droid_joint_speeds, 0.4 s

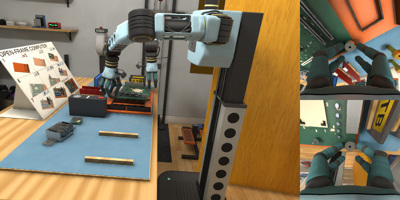R joints 92 49 -116 133 -102 72 -10, 297 -143 55, -9 0 -100, 8 -100 -1, 28, tips 19 -22 131, 19 22 131, -19 21 131, -19 -21 131. L joints 92 19 -112 84 91 -65 -57, 505 45 54, 7 -4 -100, 54 84 0, 27, tips 19 22 131, 19 -21 131, -19 -21 131, -19 21 131. Torso joints 749. Base. Camera 289 1030 396, 1 -94 -35, -100 -4 6

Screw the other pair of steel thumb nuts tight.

[0.11, -0.04, -0.11, 0.01, -0.04, 0.01, -1.25, 0.83, 0.000, 0.010, 0.000, 0.000, -0.012, 0.000, 0.000, -0.012, 0.000, 0.000, 0.011, 0.001, 0.05, -0.02, -0.06, -0.01, 0.01, -0.07, 1.30, 0.94, 0.000, -0.010, 0.000, 0.000, 0.009, 0.000, 0.000, 0.013, 0.000, 0.000, -0.013, 0.000, -0.001, 0.000, 0.000, 0.000]
